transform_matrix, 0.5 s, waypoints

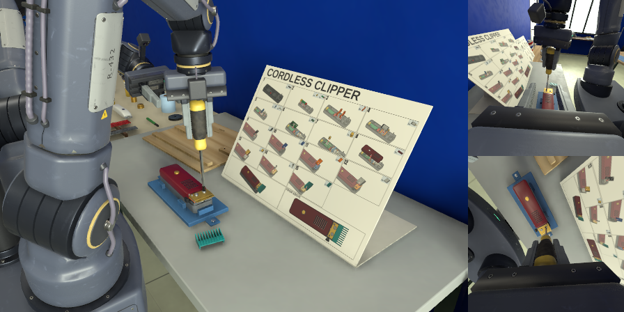R 344 -58 190, 0 0 -100, 92 -39 0, 29. L 355 103 214, 0 -97 -26, -100 0 0, 42. Base. Camera 17 -665 469, 50 74 -44, 82 -57 -3
right matrix: 0.393 0.919 0.002 0.344 0.919 -0.393 -0.004 -0.058 -0.003 0.003 -1.000 0.190; gripper: 0.029
left matrix: 0.000 -1.000 0.004 0.355 -0.260 -0.004 -0.966 0.103 0.966 -0.001 -0.260 0.214; gripper: 0.042
base: 0.000 0.000 0.000

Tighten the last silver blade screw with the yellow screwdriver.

right matrix: 0.998 0.057 0.001 0.345 0.057 -0.998 -0.001 -0.060 0.001 0.001 -1.000 0.188; gripper: 0.012
left matrix: 0.000 -1.000 0.005 0.355 -0.260 -0.004 -0.966 0.103 0.966 -0.002 -0.260 0.214
